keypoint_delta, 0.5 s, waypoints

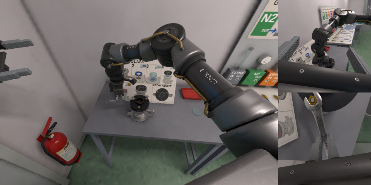R -110 494 473, 1 100 0, 19 0 -98, 12. L -340 159 331, 94 -4 34, 33 34 -88, 110. Base. Camera 635, 0 68 73, 100 0 0

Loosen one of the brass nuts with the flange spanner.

R508499482497500487501501514 L501499500499502500499502500 B500500499
